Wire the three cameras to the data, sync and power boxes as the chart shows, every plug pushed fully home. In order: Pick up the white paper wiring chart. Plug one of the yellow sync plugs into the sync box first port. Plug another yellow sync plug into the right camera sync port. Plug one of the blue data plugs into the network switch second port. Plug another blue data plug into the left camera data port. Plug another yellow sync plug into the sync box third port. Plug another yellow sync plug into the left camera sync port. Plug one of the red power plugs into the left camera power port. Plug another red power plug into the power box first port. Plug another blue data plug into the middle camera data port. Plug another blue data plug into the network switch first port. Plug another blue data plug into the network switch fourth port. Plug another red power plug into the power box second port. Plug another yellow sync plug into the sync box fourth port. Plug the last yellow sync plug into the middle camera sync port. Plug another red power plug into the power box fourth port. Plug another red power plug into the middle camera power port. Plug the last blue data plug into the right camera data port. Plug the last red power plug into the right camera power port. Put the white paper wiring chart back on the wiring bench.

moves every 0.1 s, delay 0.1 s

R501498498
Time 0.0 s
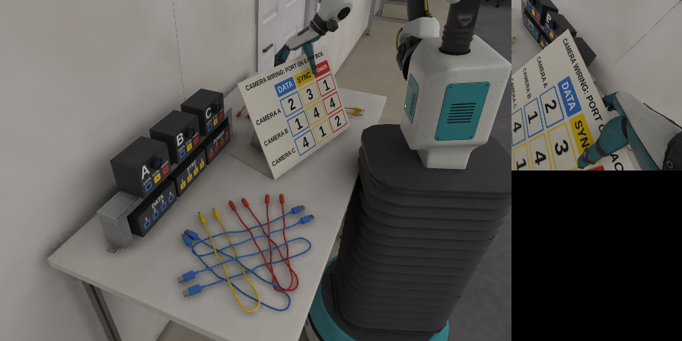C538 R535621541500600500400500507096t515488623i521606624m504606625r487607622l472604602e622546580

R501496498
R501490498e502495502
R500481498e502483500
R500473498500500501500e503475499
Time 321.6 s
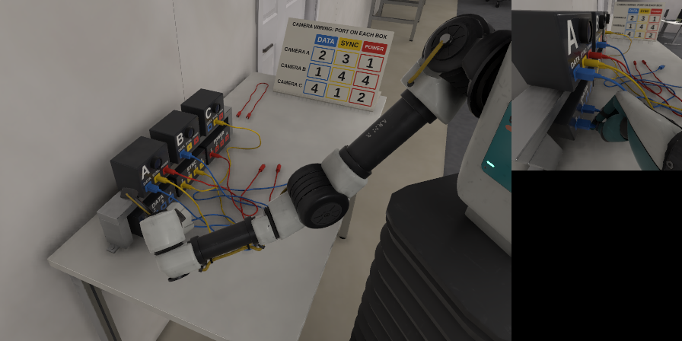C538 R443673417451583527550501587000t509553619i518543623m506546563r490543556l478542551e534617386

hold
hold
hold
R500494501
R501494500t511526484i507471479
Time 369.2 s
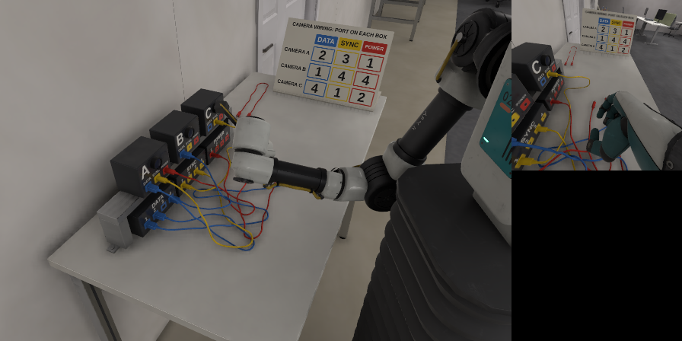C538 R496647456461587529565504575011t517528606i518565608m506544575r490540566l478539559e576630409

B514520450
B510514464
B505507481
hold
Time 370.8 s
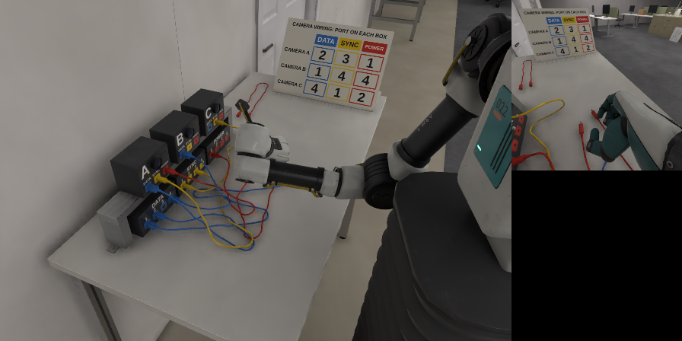C538 R509659473478583551593502537011t517528606i518565608m506544575r490540566l478539559e574628411

R500519510495507494500
R499521511
R500516508
hold
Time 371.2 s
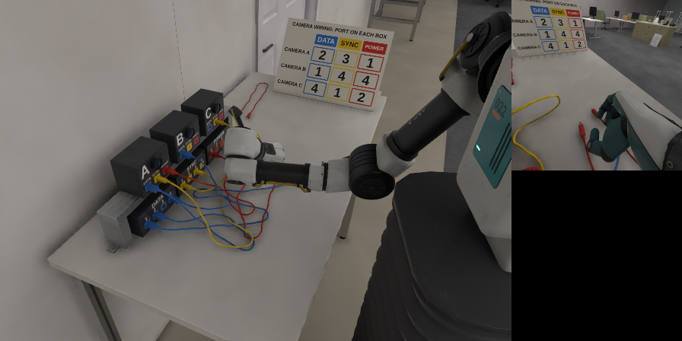C538 R508666477483586548594500533011t517528606i518565608m506544575r490540566l478539559e569625414

hold
R501498498500500500500
hold
R501499499
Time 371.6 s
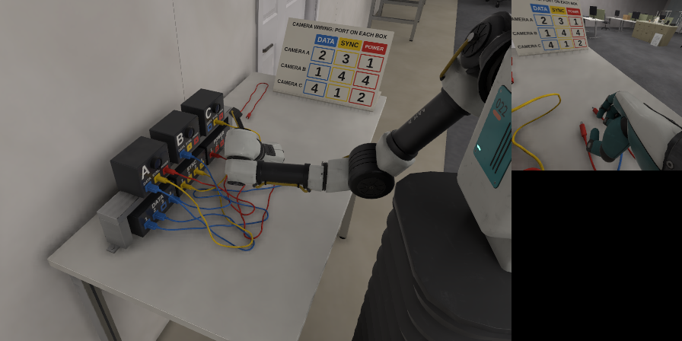C538 R508666477483586548594500533011t517528606i518565608m506544575r490540566l478539559e568625414

hold
R501505504500501500500t499495500i499506500
R497516512500502500500
R495522517i499504500
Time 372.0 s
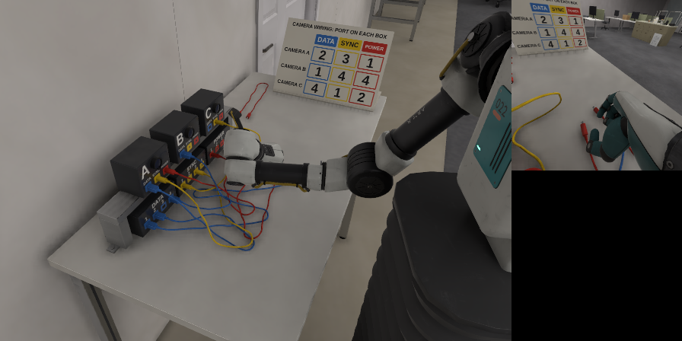C538 R507670480484586549595500531018t517524606i517570608m506544575r490540566l478539559e566624415

R496522515
R499517509
R502513503
R503508500
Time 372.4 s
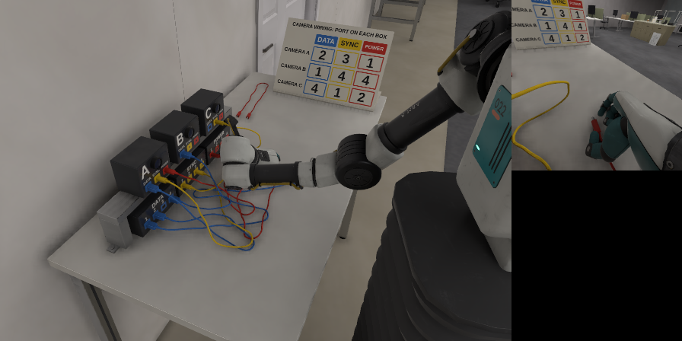C538 R505677484484586549595500531019t516524606i517570608m506544575r490540566l478539559e562621417

R503505498
R503502498
hold
R503499499
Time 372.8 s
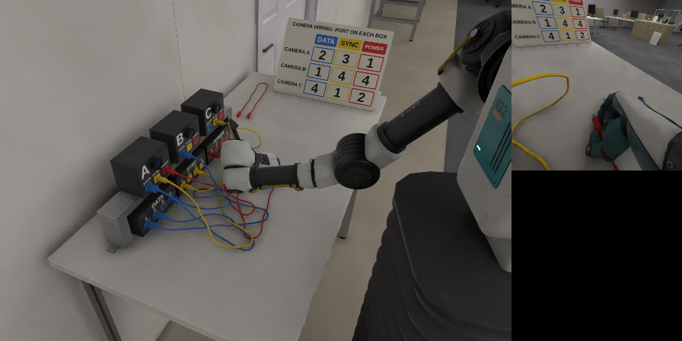C538 R505679484484586548595500531019t516524606i517570608m506544575r490540566l478539559e561620417

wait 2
Rt501505500i501495500
hold
R503498499501501500500i501495500
Ri500495500
R503498498i500495500
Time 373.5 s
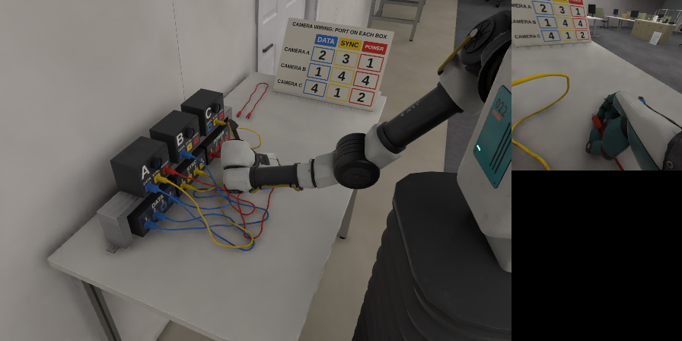C538 R505679484485586549595500531011t518528606i518564608m506544575r490540566l478539559e561620417

Rt500502500i500495500
Rt500503500i501495500
Rt500504500i501495500
Rt500500499i500499499
